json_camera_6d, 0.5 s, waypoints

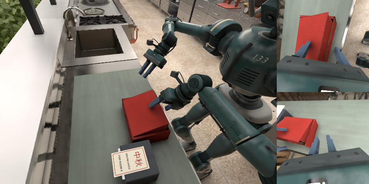R 24 -91 741, -61 78 13, -61 -57 55, 24. L 94 64 637, -53 44 73, 84 18 50, 79. Base. Camera 588, 4 -72 -69
{"right": {"position": [0.024, -0.091, 0.741], "rotation": [-0.506, -0.259, -0.823, -0.611, -0.566, 0.553], "gripper": 0.024}, "left": {"position": [0.094, 0.064, 0.637], "rotation": [-0.088, -0.880, 0.468, 0.845, 0.183, 0.503], "gripper": 0.079}, "base": [0.000, 0.000, 0.000]}

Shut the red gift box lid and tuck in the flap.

{"right": {"position": [0.024, -0.091, 0.741], "rotation": [-0.506, -0.258, -0.823, -0.611, -0.566, 0.553], "gripper": 0.024}, "left": {"position": [0.102, 0.083, 0.659], "rotation": [-0.126, -0.887, 0.445, 0.905, 0.082, 0.418], "gripper": 0.078}, "base": [0.000, 0.000, 0.000]}
